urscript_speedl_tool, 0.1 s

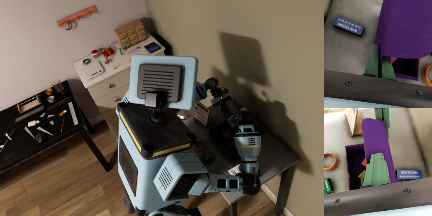R 145 1161 1006, -19 70 69, 88 -19 43, 0. L 134 1235 1102, 33 71 -63, -89 2 -45, 3. Base. Camera 1392, -16 70 70, 98 22 0

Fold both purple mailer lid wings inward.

speedl(in_tool([-0.086, 0.147, -0.068, 0.12, -0.08, 0.34]), a=5) # right
rq_move(220) # right
speedl(in_tool([0.000, 0.000, 0.000, 0.00, 0.00, 0.00]), a=5) # left
rq_move(254) # left
set_base([0.000, 0.000, 0.00])
